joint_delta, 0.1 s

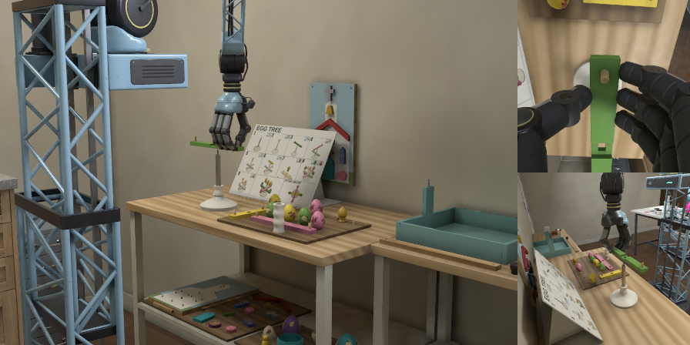R joints -18 57 22 96 -34 34 -127, 639 387 241, -1 0 -100, -99 -11 1, 25, tips 0 -25 175, 30 23 177, 0 23 178, -30 24 178. Torso joints 863. Camera -668 -1557 527, 58 80 -16, 81 -59 -1

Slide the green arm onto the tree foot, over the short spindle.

R496519498475498504499485t500514495i500492497m500492497r500493498
